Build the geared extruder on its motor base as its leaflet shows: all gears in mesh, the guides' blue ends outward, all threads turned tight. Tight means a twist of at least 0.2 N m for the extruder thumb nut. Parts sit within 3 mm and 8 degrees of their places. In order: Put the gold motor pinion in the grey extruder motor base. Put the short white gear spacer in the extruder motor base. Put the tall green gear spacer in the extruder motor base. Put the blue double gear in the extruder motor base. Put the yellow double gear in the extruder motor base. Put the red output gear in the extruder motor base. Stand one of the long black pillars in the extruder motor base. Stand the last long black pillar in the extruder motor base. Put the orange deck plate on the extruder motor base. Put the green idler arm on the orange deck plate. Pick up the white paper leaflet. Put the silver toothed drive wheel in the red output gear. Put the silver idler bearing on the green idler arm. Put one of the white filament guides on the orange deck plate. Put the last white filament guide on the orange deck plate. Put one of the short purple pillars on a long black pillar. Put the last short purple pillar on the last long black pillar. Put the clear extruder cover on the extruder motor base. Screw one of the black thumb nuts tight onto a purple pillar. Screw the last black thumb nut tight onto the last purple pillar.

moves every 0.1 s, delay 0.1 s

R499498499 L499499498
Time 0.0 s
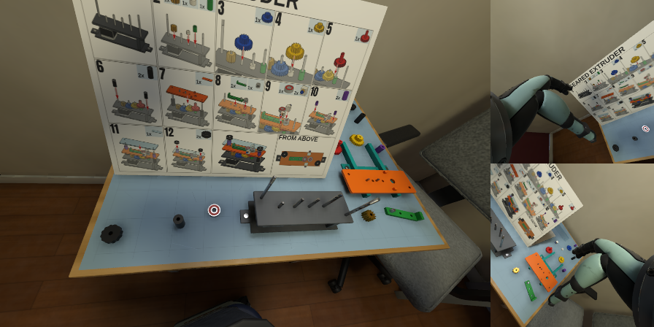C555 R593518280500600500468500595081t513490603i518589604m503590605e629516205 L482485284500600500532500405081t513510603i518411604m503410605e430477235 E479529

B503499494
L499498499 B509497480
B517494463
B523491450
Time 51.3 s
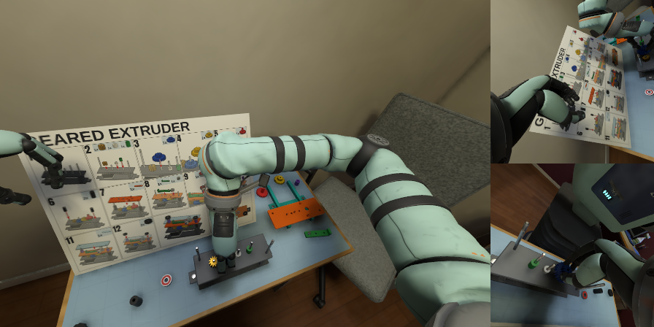C545 R499600283502600500501500400012t514526604i521551605m506551604e567557317 L433558289500600501452501412020t513477605i520444605m505444605e376517210 E479529

R501500499500487500500
R501499499500485500500
R501500499501485500500
R501500499501485500500
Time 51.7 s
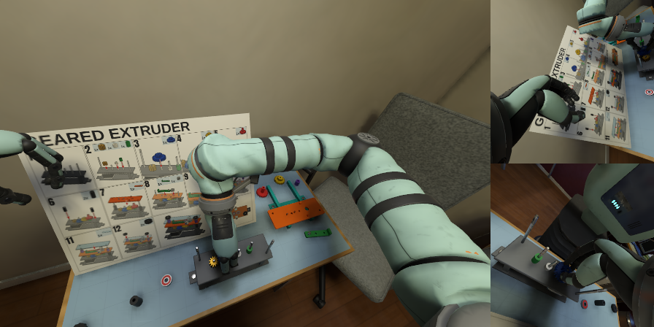C545 R499600283502600501520500402012t514526604i521551605m506551604e563557317 L433558289500600501452501412020t513477605i520444605m505444605e376517210 E479529

R501500499500488500500
R501503499500494500500
R501504500
R501504500t500515496
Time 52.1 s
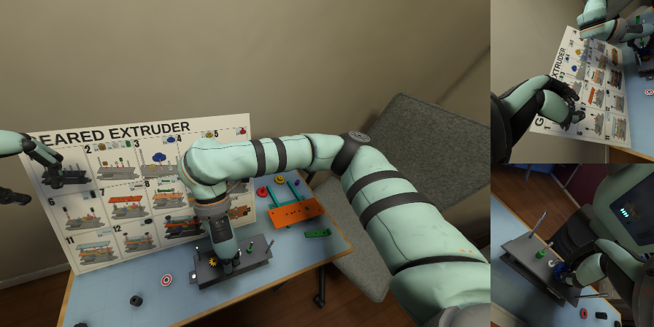C545 R499602283502600501534500406012t514526604i521551605m506551604e558557317 L433558289500600501452501412020t513477605i520444605m505444605e376517210 E479529

R501504499
R501504499
R501503499
hold
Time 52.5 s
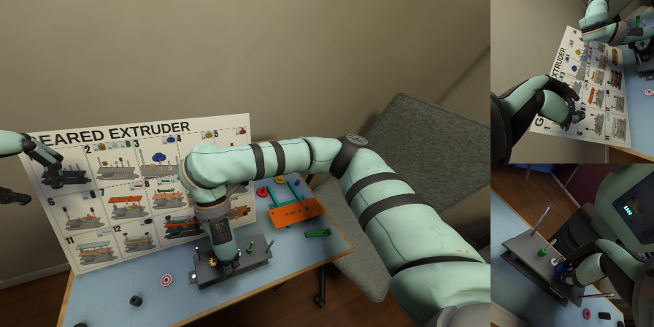C545 R499604283502600501534500406012t513526604i521551605m506551604e558558317 L433558289500600501452501412020t513477605i520444605m505444605e376517210 E479529

hold
R501500500t501511497i499495499m499496499
Rt500503499i500499499m500499499
Rt500499500i500501500m500501500
R501499499t500498500i500501500
Rt500498500i500502500m500502500
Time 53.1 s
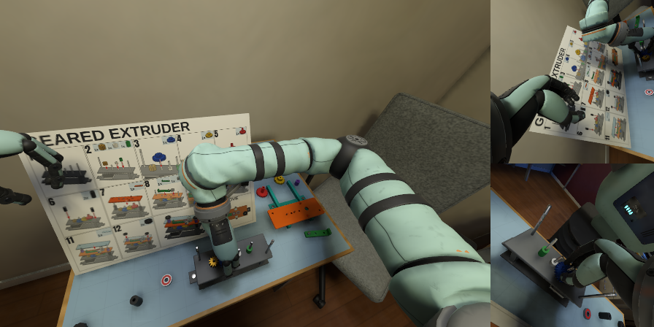C545 R499604283502600501534501406014t513525604i521552605m505552605e559559317 L433558289500600501452501412020t513477605i520444605m505444605e376517210 E479529

R501498499t500498500i500503500m500502500
R501493499t500494500i500506500m500506500
R501488499
R501486499499500501500t500496500i499504500
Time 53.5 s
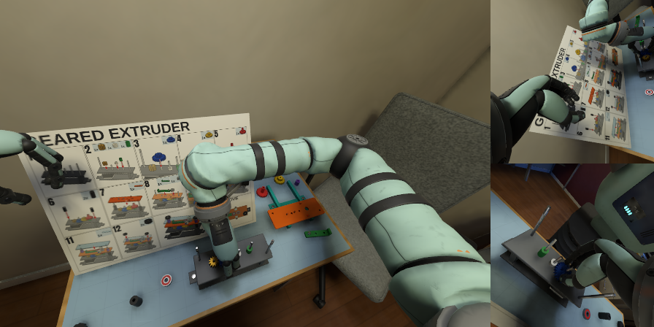C545 R500603283502600501533500406020t513522604i521555605m505555605e559558317 L433558289500600501452501412020t513477605i520444605m505444605e376517210 E479529

R501488500499500502500t500499500m500502500
R501493500
hold
hold
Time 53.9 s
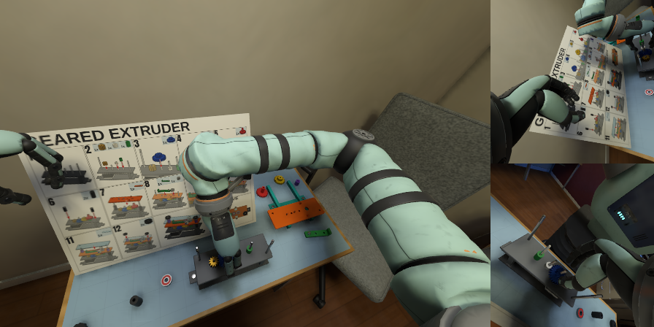C545 R500599283500600500534500406027t513519604i520559605m506559605e559555318 L433558289500600501452501412020t513477605i520444605m505444605e376517210 E479529

R500498499m500501501 L501498499
R501495499e500496498 L501494499e501496502
R501489499e501488496 L501488498e501492501
R501483498e501480493 L502482497e501488501
R501478498501500500500e501475491 L502478497e501484501
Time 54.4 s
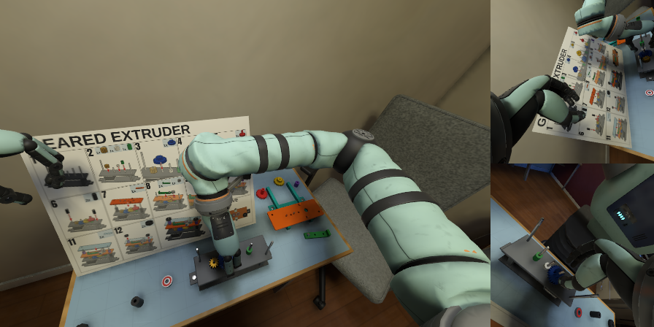C544 R499599285500600500534500406028t513519604i520559605m506560606e559553318 L432559290500600501452501412020t513477605i520444605m505444605e376517211 E479529

R501474499e502471490 L501474498e502480500
R501472499e502469491 L501471499501500500500e503480501
R501475500e501473492 L501475500e503481501
R501479500e501477492 L501480500e503483501
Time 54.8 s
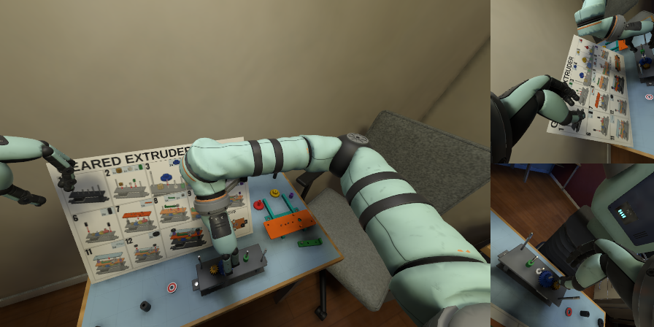C541 R496600291500600501534501406028t513519605i520559605m506560606e556554322 L430560296500600502453501412020t513477605i520444605m505444605e374522217 E479529

R501480500e501478492 L501480500e503483501
R501481499e501479492 L501480499e503482501
R501480499e500479492 L501480499e503482501
R501479499e500477492 L501479499e503482501
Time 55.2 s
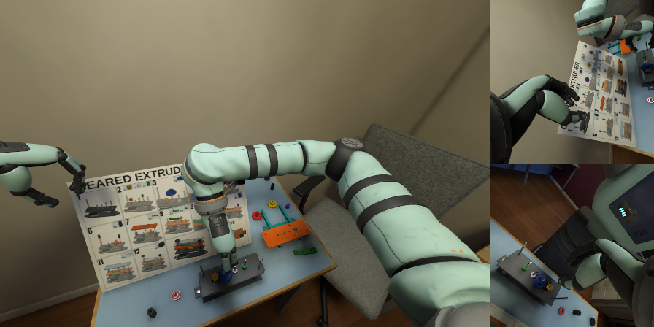C539 R494603297500600501534501406028t513519605i520559605m506560606e554555324 L428562302500600502453501412020t513477605i520444605m505444605e374525221 E479529

R501479499e500477492 L501479500e503482501
R500478500e500477493 L500478500e503482501
R500479500e500478493 L501479500e503484502
R501480500e500479493 L501479500e503484502
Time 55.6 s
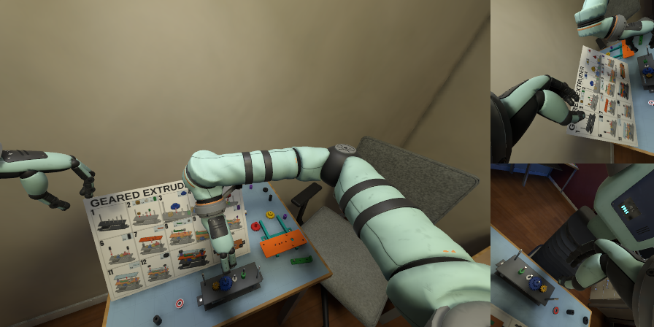C536 R491605303500600501535501406028t513519605i520559605m506560606e552556327 L425565308500600502453501412020t513477605i520444605m505444605e373528226 E479529

R501479499e500478493 L500478500499500500500e503483501
R501479499e499479494 L501480499e503484502
R501480500e499480494 L501481499e502486502
R501483500499500500500e499482494 L501483500e502487502
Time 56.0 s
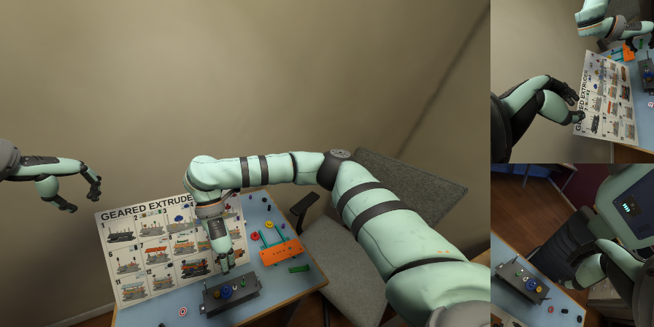C534 R489607309500600501535501406028t513519605i520559605m506560606e550556329 L423567313500600500453500412020t513477605i520444605m505444605e372531232 E479529

R501487499e499485494 L501487500e501488502
R501492499e499492497 L501493500e500496503
Re499498499 Le501503503
L500499500
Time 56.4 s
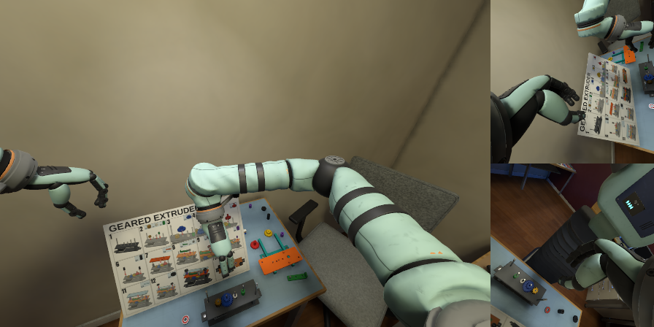C532 R488611312500600500535500406028t513519605i520559605m506560606e548560331 L421571317500600501453500412020t513477605i520444605m505444605e371536235 E479529

hold
hold
R501498499
E502506
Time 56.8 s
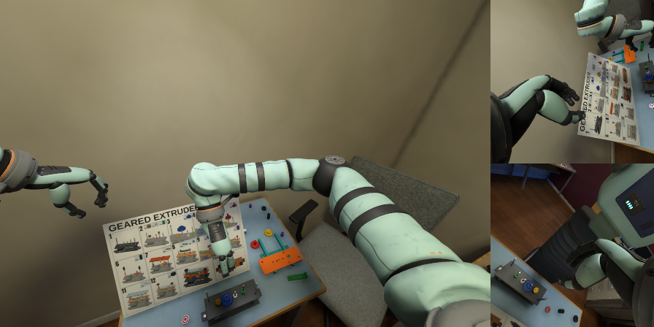C533 R488610312500600500535500406028t513519605i520559605m506560606e549559330 L421570317500600500453500412020t513477605i520444605m505444605e371536235 E479529

E509527
R501498499 E520556
E528581
E530587
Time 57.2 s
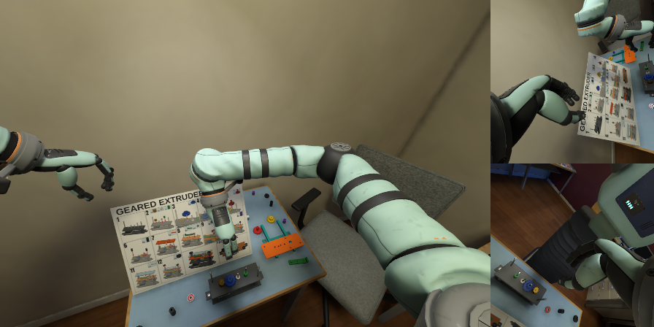C538 R491608313500600500532500405028t513519605i520559605m506560606e552557330 L424568320500600501450500413020t513477605i520444605m505444605e371534240 E481535

E524570
hold
hold
hold
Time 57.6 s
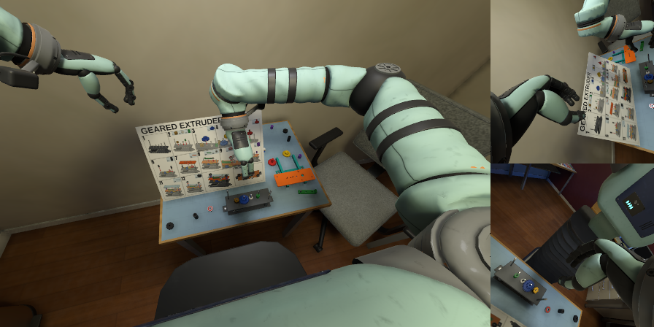C557 R500602317500600500521500402028t513519605i520559605m506560606e562551327 L435562331500600501441500419020t513477605i520444605m505444605e373528257 E487553

hold
hold
hold
hold
R507504506500510500500t500497500i500504501m500503500
